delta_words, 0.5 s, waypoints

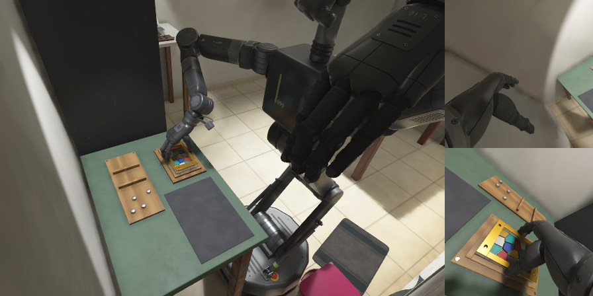R -131 717 788, -1 100 -1, -86 -1 -50, 86, tips 15 -4 125, 23 96 126, 6 96 125, -10 43 56, -22 41 51. L 133 178 231, 0 100 0, 85 0 52, 96, tips 15 12 123, 21 -106 124, 4 -106 125, -13 -107 122, -28 -104 102. Base. Camera 756, 4 65 76, 100 -6 0

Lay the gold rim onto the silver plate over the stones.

R down 9 tipaway 0 close 15t501515502i499492501m500493500r500500500l500500500 L right 0 tipaway 0 B500500500
